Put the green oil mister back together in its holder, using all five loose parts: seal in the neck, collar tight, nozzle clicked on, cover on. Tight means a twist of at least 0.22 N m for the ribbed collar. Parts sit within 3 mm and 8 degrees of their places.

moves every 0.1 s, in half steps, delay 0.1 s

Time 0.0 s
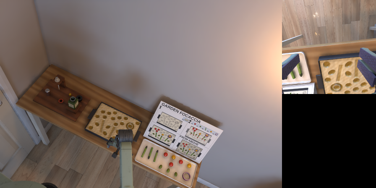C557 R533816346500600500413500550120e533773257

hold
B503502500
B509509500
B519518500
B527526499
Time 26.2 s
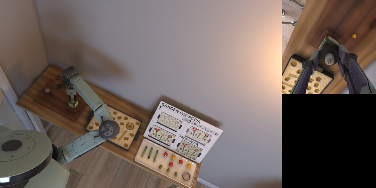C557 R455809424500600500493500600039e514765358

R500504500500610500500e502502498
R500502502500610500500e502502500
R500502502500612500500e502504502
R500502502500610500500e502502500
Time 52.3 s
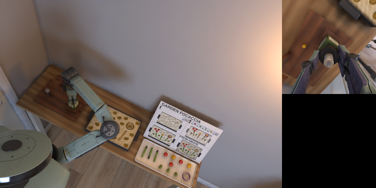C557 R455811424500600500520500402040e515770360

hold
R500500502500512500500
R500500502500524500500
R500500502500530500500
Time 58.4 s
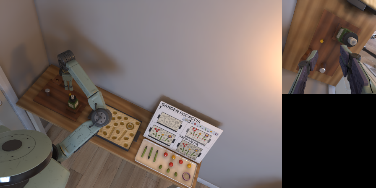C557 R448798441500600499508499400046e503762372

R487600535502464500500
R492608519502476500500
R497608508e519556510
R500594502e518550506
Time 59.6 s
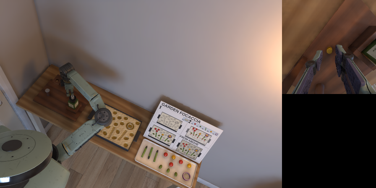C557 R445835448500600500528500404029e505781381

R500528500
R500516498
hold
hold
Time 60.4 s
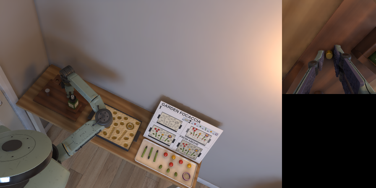C557 R445840448500600500528500404018e506784381

hold
hold
hold
hold
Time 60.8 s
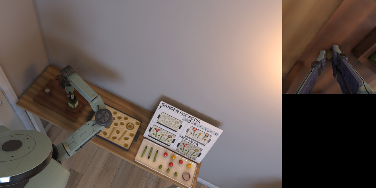C557 R445840448500600500528500404012e506784381

hold
hold
R500470502
R500438502
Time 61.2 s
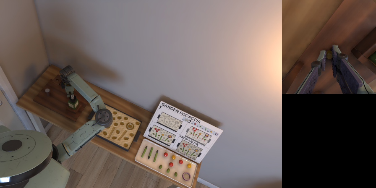C557 R446840448500600500528500404012e506784381

R500408498
R503392494
R507388487e489452489
R510388475e494454481
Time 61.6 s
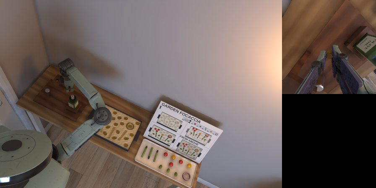C557 R446820447500600501528500404012e504775380

R518398456
R524410440
R531426425
R532446419
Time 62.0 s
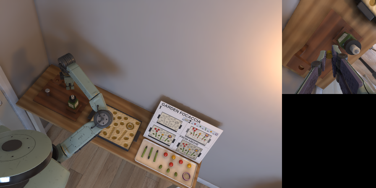C557 R450799437500600501528501404012e505766372

R527480432
R519508454
R510518477
hold
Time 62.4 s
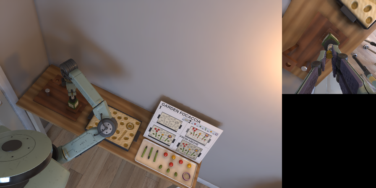C557 R455795424500600501528501404012e511764361

hold
R500500500
hold
R500506500
R500512500
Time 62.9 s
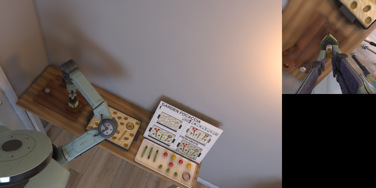C557 R455796424500600500528500404012e512764360

R500516500e506514503
R500516500
R500516500
R500516500
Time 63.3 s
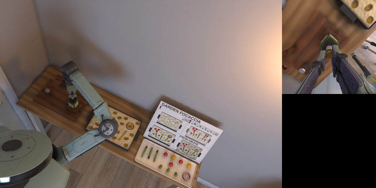C557 R455799424500600500528500404012e513766361

R500518500
R500520500
hold
hold
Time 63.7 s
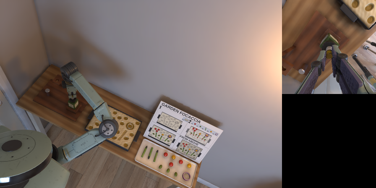C557 R455800424500600501528501404012e513767360

R502508500
R502502500
R500496500
R500492500
R500492500
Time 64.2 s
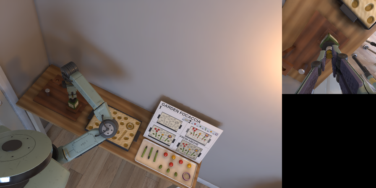C557 R455800424500600500528500404012e513767360

hold
hold
R500502500
R500506500500500500514
R500506500
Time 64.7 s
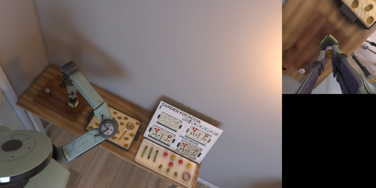C557 R455799424500600500528500404012e513766360

hold
hold
hold
hold
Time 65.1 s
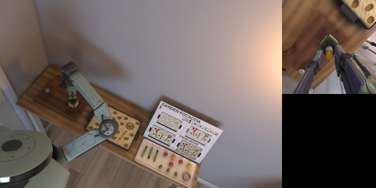C557 R455800424500600500528500404026e513767360

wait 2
R500474500500496500500
R496450502500492500500
R471450513500490500500
R445472527500490500500
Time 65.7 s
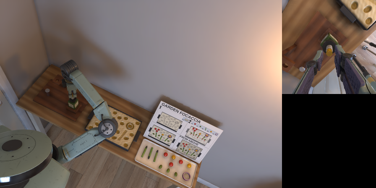C557 R455795424500600500531500405026e512764361

R428510535500492500500e460496558
R422542537500492500509
R420560538500490500500
R418562538500490500518
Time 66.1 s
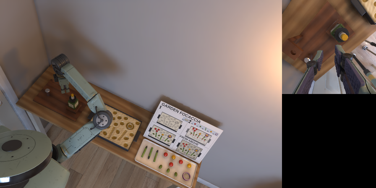C557 R441795431500600500537500407026e504763372

R418562538502490500500
R418564538502490502500
R420564538e452528560
R424562537e450526555
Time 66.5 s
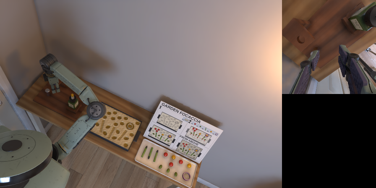C557 R424808439500600499544499410044e494766385

R435564530e457528548
R454558522502500500500e473526532
R475538512
R493514505
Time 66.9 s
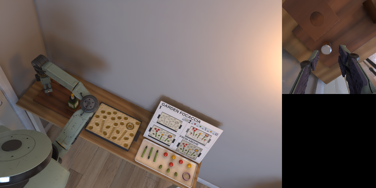C557 R411821445500600499545499410044e485771395

hold
hold
R500518500
R500534500
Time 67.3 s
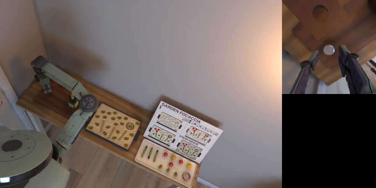C557 R410823445500600500544500410044e484772395

R500540500
R500536500
R500528500
R500522500
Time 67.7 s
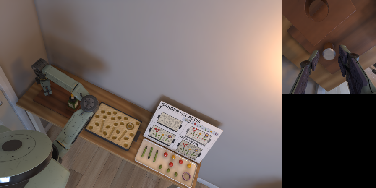C557 R410830445500600500545500410044e485775396

hold
R500504500
hold
R500500500500500500460
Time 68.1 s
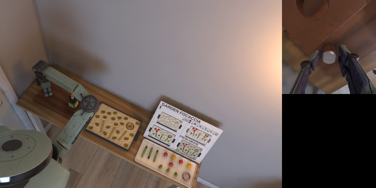C557 R410833445500600500544500410044e485777396

R500500500500500500460
R500500500500500500460
R500500500500500500463
hold
